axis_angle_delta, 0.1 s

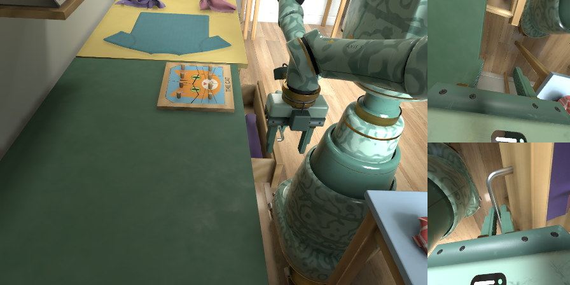R 275 -39 683, 21 -1 -98, 98 -6 21, 10. L 361 254 860, 0 0 -100, -100 4 0, 60. Base. Camera 577 760 1307, -9 -76 -65, -100 7 5

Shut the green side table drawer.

right position: 0.7 0.0 0.1; rotation: -0.29 -0.86 -0.41 1.2; gripper: 0.8
left position: 0.0 0.0 0.0; rotation: 0.39 -0.92 0.01 0.1
base: 0.0 0.0 0.0
